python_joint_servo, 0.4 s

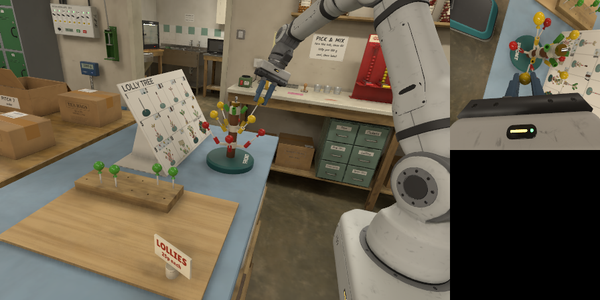R joints 56 31 84 24 77 0, 440 -412 218, 23 35 -91, 85 38 37, 23. Torso joints 527. Base. Camera 322 466 421, 23 -88 -42, -95 -29 8
arm.servo_j([0.982, 0.539, 1.461, 0.412, 1.338, -0.008])
arm.gripper.move(0.023)
torso.move(0.527)
base.move(0.000, 0.000, 0.000)

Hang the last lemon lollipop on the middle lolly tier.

arm.servo_j([0.956, 0.550, 1.462, 0.413, 1.339, 0.007])
arm.gripper.move(0.000)
